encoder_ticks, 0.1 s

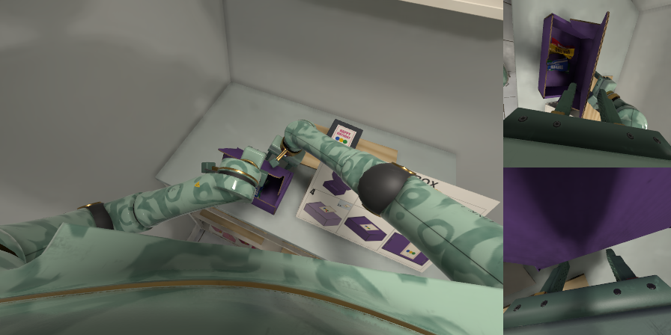R joints 50 -3 -71 30 76 -61 -113, 507 -26 75, 11 23 -97, 33 91 25, 68. L joints 22 20 -63 119 31 -110 -6, 378 45 244, 62 -8 -78, 74 -27 62, 40. Torso joints 572. Base. Head 8 60. Camera 82 10 753, 50 7 -86, 14 -99 0
2612,2018,1241,2394,2916,1352,762,68,2300,2273,1329,3404,2396,800,1978,40,572,0,0,2048,2140,2729

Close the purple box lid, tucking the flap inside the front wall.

2607,2018,1237,2397,2909,1358,767,68,2312,2277,1316,3389,2394,820,1983,40,573,0,0,2048,2138,2728
